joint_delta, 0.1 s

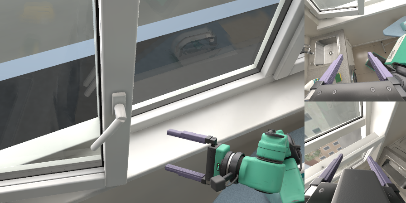R joints 44 70 11 136 -120 99 -17, 431 -263 1361, 92 -15 -35, -22 55 -80, 80. L joints 39 118 11 105 -34 95 -25, 282 211 1426, 43 -41 -80, -78 -62 -10, 80. Torso joints 871. Camera 388 223 2154, 13 -60 -79, -95 -32 8

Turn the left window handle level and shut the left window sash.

R734451265497433580462500 L500498499500499500500500
